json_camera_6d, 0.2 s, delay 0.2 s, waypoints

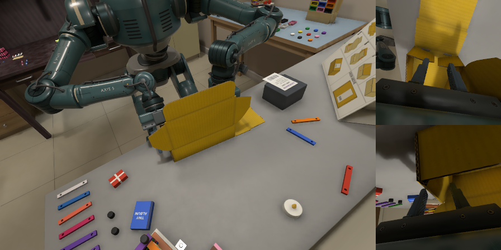R -61 66 569, 34 94 8, 92 -35 17, 50. L 122 -38 605, 15 70 70, 38 61 -70, 41. Base. Camera 1198, -14 -68 -72
{"right": {"position": [-0.061, 0.066, 0.569], "rotation": [-0.185, -0.021, 0.982, 0.923, -0.346, 0.167], "gripper": 0.050}, "left": {"position": [0.122, -0.038, 0.605], "rotation": [0.911, -0.371, 0.180, 0.384, 0.607, -0.695], "gripper": 0.041}, "base": [0.000, 0.000, 0.000]}

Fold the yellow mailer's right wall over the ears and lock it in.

{"right": {"position": [-0.064, 0.071, 0.570], "rotation": [-0.185, -0.029, 0.982, 0.927, -0.336, 0.165], "gripper": 0.011}, "left": {"position": [0.122, -0.025, 0.623], "rotation": [0.914, -0.365, 0.178, 0.384, 0.633, -0.673], "gripper": 0.040}, "base": [0.000, 0.000, 0.000]}
